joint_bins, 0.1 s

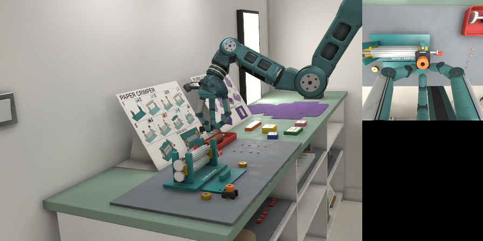R joints 21 23 98 31 -93 134, 525 -112 1018, 2 -2 -100, -84 -55 -1, 22, tips 0 -22 152, 21 12 152, -10 6 148. Torso joints 812. Base. Camera 560 1089 1277, 6 -98 -19, -100 -4 -7

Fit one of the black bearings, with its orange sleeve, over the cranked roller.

128 127 127 127 130 129 13 128 128 128 128 128 128 128 128 128 128 128 128 128
